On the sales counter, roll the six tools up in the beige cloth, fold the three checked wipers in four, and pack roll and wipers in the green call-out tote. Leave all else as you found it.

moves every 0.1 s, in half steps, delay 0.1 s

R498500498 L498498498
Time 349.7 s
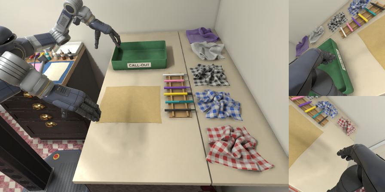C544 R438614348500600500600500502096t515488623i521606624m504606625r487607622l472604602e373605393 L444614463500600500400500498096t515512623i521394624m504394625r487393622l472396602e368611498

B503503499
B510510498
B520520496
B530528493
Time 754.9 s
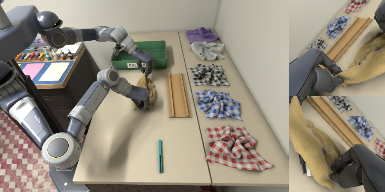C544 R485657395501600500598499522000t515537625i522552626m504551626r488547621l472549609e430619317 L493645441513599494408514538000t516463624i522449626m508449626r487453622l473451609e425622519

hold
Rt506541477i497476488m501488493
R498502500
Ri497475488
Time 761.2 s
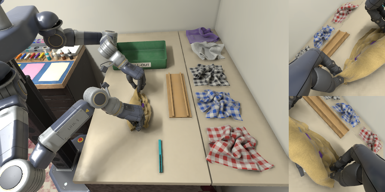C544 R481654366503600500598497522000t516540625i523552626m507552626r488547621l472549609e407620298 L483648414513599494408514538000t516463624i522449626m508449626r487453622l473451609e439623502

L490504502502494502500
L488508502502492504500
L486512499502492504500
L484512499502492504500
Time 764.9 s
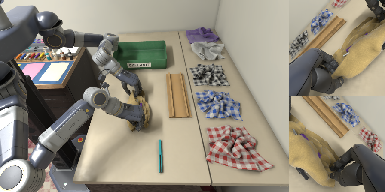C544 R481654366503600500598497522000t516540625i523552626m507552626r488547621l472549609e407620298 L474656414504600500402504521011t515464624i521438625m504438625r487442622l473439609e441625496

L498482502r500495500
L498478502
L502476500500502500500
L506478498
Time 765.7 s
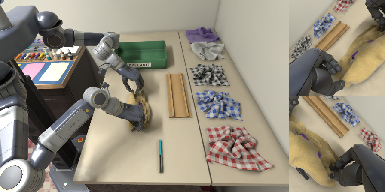C544 R481654366503600500598497522000t516540625i523552626m507552626r488547621l472549609e407620298 L477648413503600500403503523020t515471625i521436625m504436625r487435622l473434609e443621494

L510490496
R498498502 L508492498
L504494498
Le502492502
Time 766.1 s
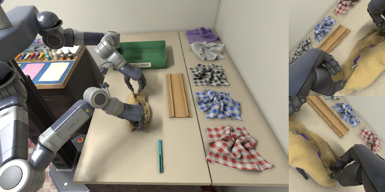C544 R481654366503600500598497522000t516540625i523552626m507552626r488547621l472549609e407620298 L480646411504600500403504525020t515471625i521436625m504436625r487435622l473434609e444620493

hold
hold
hold
Lt500502500i500496501m500501499
Lt500512502i499485503m500511490r501507496l500502499
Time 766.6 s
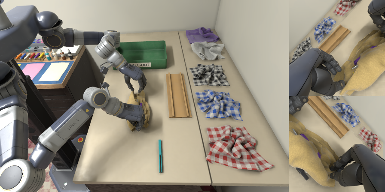C544 R481654366503600500598497522000t516540625i523552626m507552626r488547621l472549609e407620298 L480646411504600500403504525020t515471625i521436625m504436625r487435622l473434609e445619493

Lt499527502i496471502m501519473r502522480l504516492
Lt500536499i495465498m502520461r502524462l507528474
Lt500530496i495473495m502508464r502516454l506524460
Lt501518496i497486496m501502476r502505468l502510462
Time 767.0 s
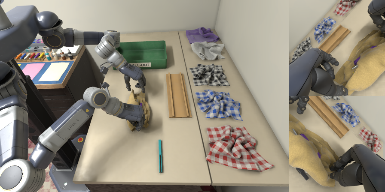C544 R481654366503600500598497522000t516540625i523552626m507552626r488547621l472549609e407620298 L480646411504600500403504525048t514494627i518408628m505455600r489456602l476450600e445619493

Lm500500488r500500482l500500476
Lm500501495l500500492
Lr500499496l500500496
Lt500498501i500502501
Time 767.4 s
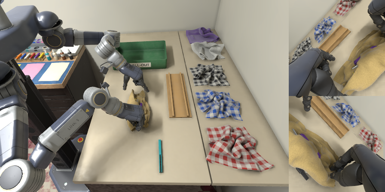C544 R481654366503600500598497522000t516540625i523552626m507552626r488547621l472549609e407620298 L480646411504600500403504525072t515512623i515395624m506457575r490461567l479461562e445619493

R498498500502498500500 Lt500489502i500511502
R498498500504496500500 L500500500500502502500t500488501i500511501
R498498500506492502500 L500498498t500486501i500513501
R500498500508488504500 L500498496500500502500i500511500
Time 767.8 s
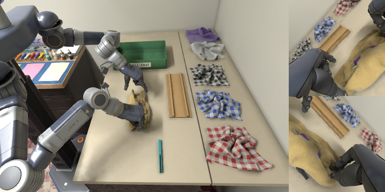C544 R481654366503600503597497524000t516540625i523552626m507552626r488547621l472549609e406621298 L480646411503600500403503525057t515503624i515405625m506457575r490460566l479461560e445618493

R500496500510486502500 L500498496i500512500
R500496500512484502500 L500498494500500504500t500498498i500511500
R498498498512482504500 L500498494t500492499i500511500
R500498498514482505500 L500500496502500504500t500490500i500512500
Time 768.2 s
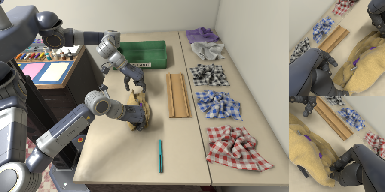C544 R481654366500600509594497533000t516540625i523553626m507552626r488547621l472549609e404622297 L481646410501600500403501525043t515496625i515418626m506457575r490460566l479461560e445618492

R500496500514482505500 L502500496t500489500i500512500
R500496500512482504500 L502498494500500502500t500489500i500513500
R500498500512484504500 L500498494500500504500t500491500i500506500
R498498500510486504500 Lt500490500i500506500
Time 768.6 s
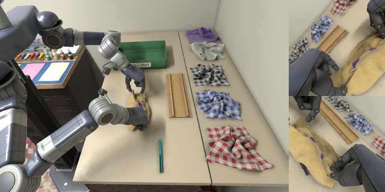C544 R481653366493598520588497547000t516540625i523553626m507551626r488547621l472549609e402625298 L481646408498600500403498525022t515482625i515434626m506457575r490460566l479461560e446617489

R498498500506490504500e504498500 L498500498t500489500i500504500
R498498502504494502500 L498498498500500500500t500494499i500503499
R498498502502496500500 Lt501488497i502514496m500500498r500500498l500500499
Lt500496500i500501500m500499500r499500500l501500500
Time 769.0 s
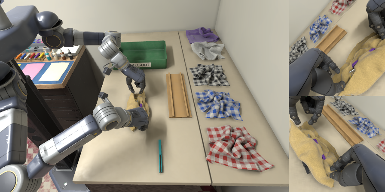C544 R481653366489597524585496553000t516540625i523553626m507551626r488547621l472549609e402625298 L481646407497600501403497525009t515471624i516439625m506457575r490460566l479461560e447617489

L498500502t500491498i501509497m500500499r500500499l500500499
Lt499504502i499493502m500500501r500500501l500501500
Lt499501501
Li499493502
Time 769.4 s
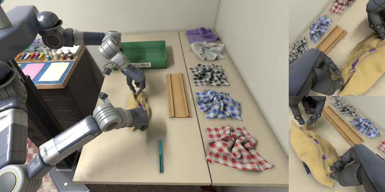C544 R481653366489597524585496553000t516540625i523553626m507551626r488547621l472549609e402625298 L481646407497600501403497525000t516465623i517445623m506457574r490460565l479461559e447617489

hold
hold
Ll501499500
hold
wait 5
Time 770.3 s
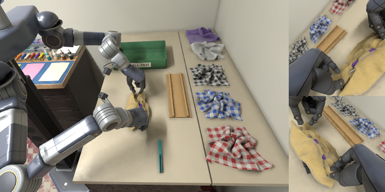C544 R481653366489597524585496553000t516540625i523553626m507551626r488547621l472549609e402625298 L481646407497600501403497525005t515468625i516439625m506457575r490460566l479461559e447617489

L498500500500500502500
L500502498
L500504496502500504500
L500508494502498506500
L502508490502498506500
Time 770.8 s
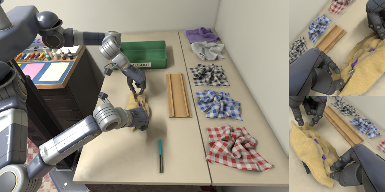C544 R481653366489597524585496553000t516540625i523553626m507551626r488547621l472549609e402625298 L482647407495600501403494525005t515468625i516439625m506457575r490460566l479461559e447617487

L500510490502498508500
L500510490502498508500
L500510490502500506500
L500510492502500504500
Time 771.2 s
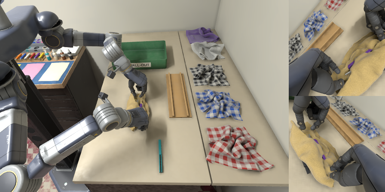C544 R481653366489597524585496553000t516540625i523553626m507551626r488547621l472549609e402625298 L482649404489599503403488523005t515468625i516439625m506457575r490460566l479461559e448617484

L500508494
L498506496
L496506496
L496506498
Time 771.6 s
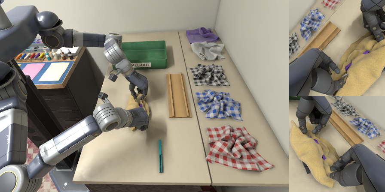C544 R481653366489597524585496553000t516540625i523553626m507551626r488547621l472549609e402625298 L482651402487599504404486523005t515468625i516439625m506457575r490460566l479461559e448618481

L498506498
L498506498
L498504498
L498502500
